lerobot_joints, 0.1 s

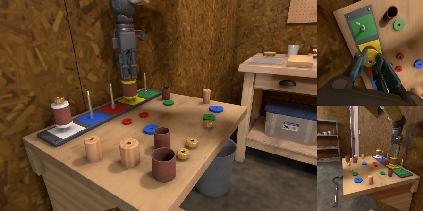R joints 130 30 11 69 -30 -63 147, 887 -504 997, 1 0 -100, -52 85 0, 25. Torso joints 602. Base. Camera 631 208 1165, 19 -91 -37, -98 -19 -4
{"j1.pos": 130.1, "j2.pos": 29.6, "j3.pos": 10.7, "j4.pos": 69.1, "j5.pos": -30.4, "j6.pos": -62.8, "j7.pos": 146.9, "grip.pos": 23, "t1.pos": 602.3, "forward.pos": 0.0, "left.pos": 0.0, "turn_left.pos": 0.0}

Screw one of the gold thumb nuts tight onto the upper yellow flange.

{"j1.pos": 130.1, "j2.pos": 29.6, "j3.pos": 10.7, "j4.pos": 69.1, "j5.pos": -30.4, "j6.pos": -62.9, "j7.pos": 146.9, "grip.pos": 32, "t1.pos": 602.3, "forward.pos": 0.0, "left.pos": 0.0, "turn_left.pos": 0.0}
